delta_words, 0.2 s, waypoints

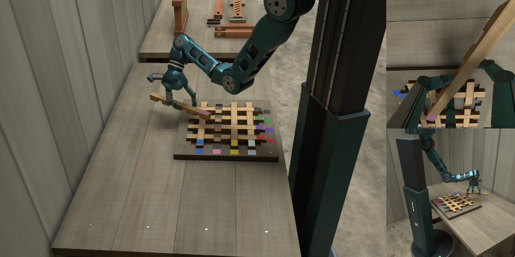R -95 814 1250, 1 100 -1, 60 0 80, 73, tips 0 -3 149, 57 33 154, -57 33 155. Base. Camera 890, -2 60 80, 100 4 0

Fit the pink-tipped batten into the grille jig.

R right 45 up 1 near 8 cw 17 tipright 1 close 15t500507496i495496501m506496501 B500500500
